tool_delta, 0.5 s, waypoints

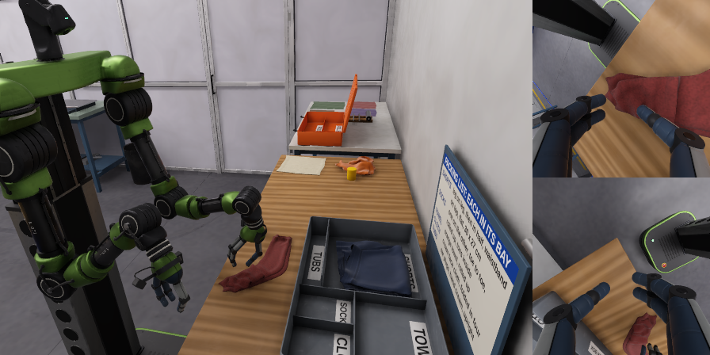R -269 657 667, 0 100 0, -79 0 62, 30, tips 0 -24 145, 12 23 147, -12 23 146. L -123 766 958, -42 89 -19, 81 46 37, 42, tips 0 30 145, 12 -29 147, -12 -29 146. Base. Camera 849, -2 42 91, 100 5 0

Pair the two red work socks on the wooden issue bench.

R500500500t500500500i500501500m500501500 L500479509430500500499t500500500i500499500m500500500 B500500500
